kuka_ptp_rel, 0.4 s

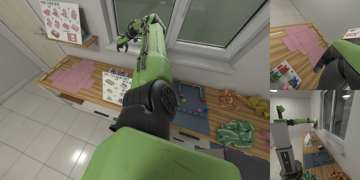R joints -47 100 41 54 81, 396 -714 1129, 13 -13 -98, 95 31 8, 25, tips 15 19 124, 15 74 125, 7 43 74, -10 40 66. Torso joints 841. Base. Head -72 56. Camera 72 -68 1584, 17 -53 -83, -95 -31 0

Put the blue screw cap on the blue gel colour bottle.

PTP_REL {A1 -0.07, A2 0.03, A3 0.02, A4 -0.04, A5 0.04}
GRIP(24.5)
SET_base({forward -22.4, left 0.0, turn_left 0.00})
